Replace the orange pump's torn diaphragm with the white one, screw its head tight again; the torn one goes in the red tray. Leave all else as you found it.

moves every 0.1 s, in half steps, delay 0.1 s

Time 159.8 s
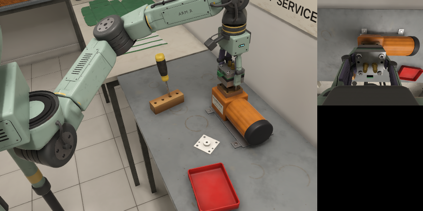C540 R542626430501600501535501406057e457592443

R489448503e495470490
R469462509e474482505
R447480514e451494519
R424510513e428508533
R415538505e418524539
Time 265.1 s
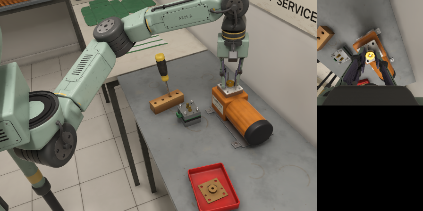C540 R542632430500600500599500485028e456594444

R500500500501396498500
R500498500500396500500e493480496
R501500498498404499500
R500500500501418498484
R500502500500462500500
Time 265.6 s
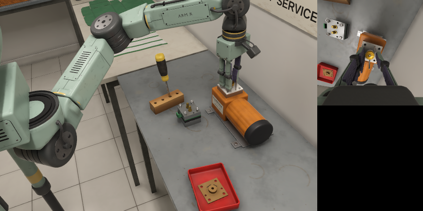C540 R542632430500600500575500566030e455590443

R500500500500512500500
R500500500500558500500e502506501
R500500500500590500500
R500500500500604500500e505514503
R499500502500602500500
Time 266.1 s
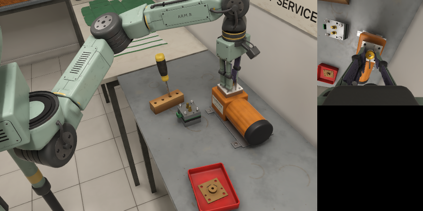C540 R542632429500600500587500550023e455591443

R501500503500598500500
R500500500499584502500e506512501
R500500500502552501500
R499500502502522501500
hold
